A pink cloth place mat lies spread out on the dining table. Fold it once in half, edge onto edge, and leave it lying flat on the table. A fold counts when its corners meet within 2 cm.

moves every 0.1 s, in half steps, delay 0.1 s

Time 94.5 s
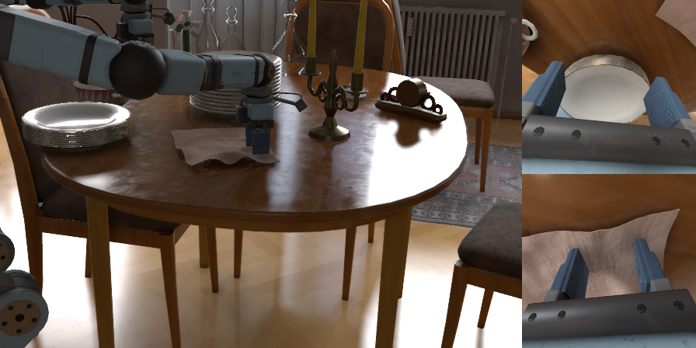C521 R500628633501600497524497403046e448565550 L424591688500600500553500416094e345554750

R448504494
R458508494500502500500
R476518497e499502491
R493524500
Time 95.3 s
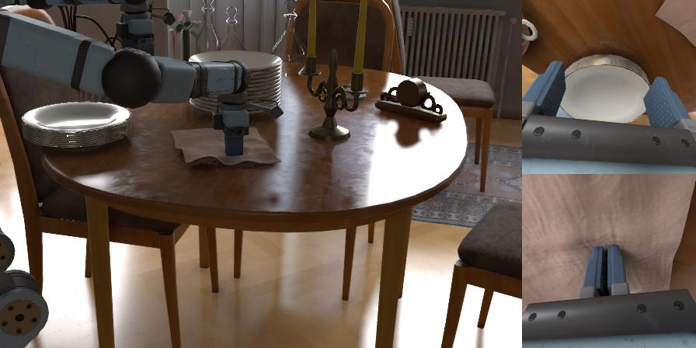C521 R487632631502600497522496402004e447567543 L424591688500600500553500416094e345554750

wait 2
R500502500
R500504500499500503500
R500506500
R500508500
R501508494500500500518
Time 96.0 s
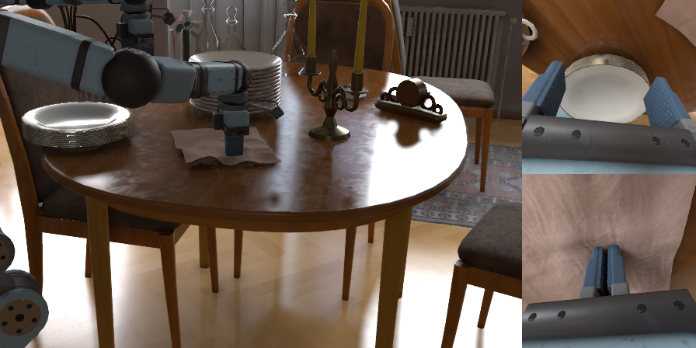C521 R487632631500600497522497402003e447567543 L424591688500600500553500416094e345554750

R503508486
R504508481498500501531
R506508479
R504508481500500500518
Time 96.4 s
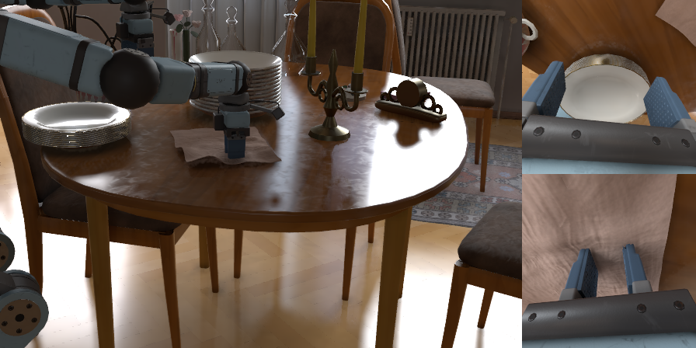C521 R488632629500600497522497402040e447567541 L423591688500600500554500416094e345554750

R506508477
R504508478498500501518
R505508475
R504508478497500499518
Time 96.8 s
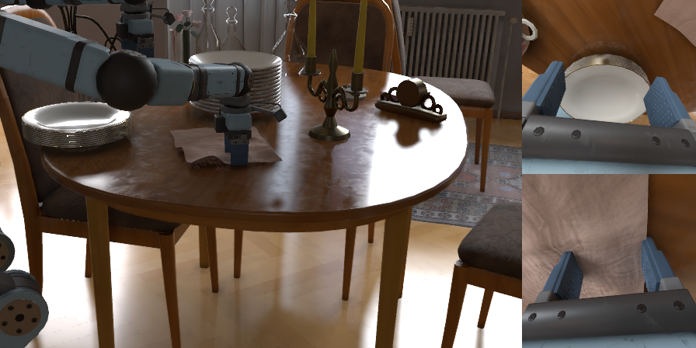C521 R489632625500600498522498402076e446566538 L423591688500600500553500416094e345554750

R506508477
R503508483
hold
R500508493
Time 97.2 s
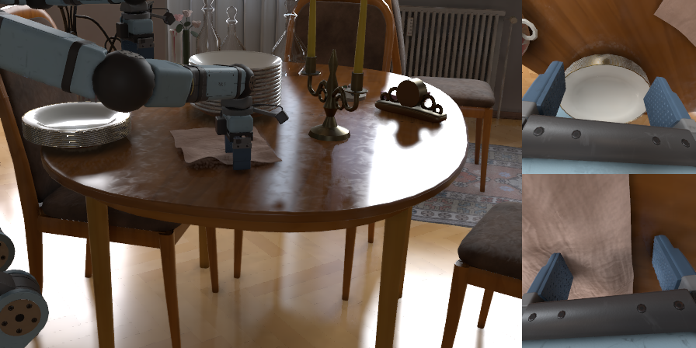C521 R490632621501600498522498402094e446566534 L423591688500600500553500416094e345554750

hold
hold
R499490498
R496480498496500501479
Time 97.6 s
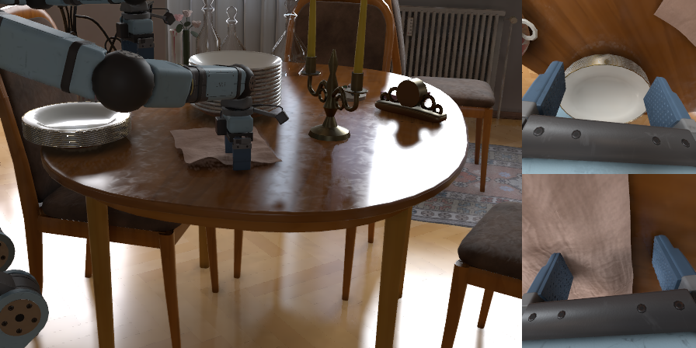C521 R490632621501600498522498402094e446566534 L424591688500600500553500416094e345554750

R481480503497502499500
R461486509500506500460
R448494516500508500464
R443500516500508500461
